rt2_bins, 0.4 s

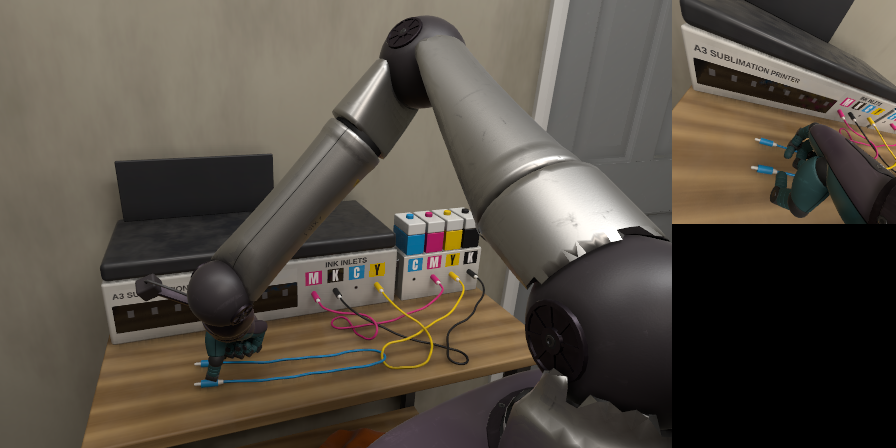R 532 151 837, 12 17 -98, 82 -58 0, 10, tips 18 29 107, 18 65 108, 6 43 74, -10 40 66, -21 39 59. Base. Camera -62 277 1296, 82 -45 -35, -48 -88 2

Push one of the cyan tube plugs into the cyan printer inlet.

0 130 130 122 128 128 126 226 128 128 128 129 129 128 128 128 128 128 128 128 128 128 128 128 128 128
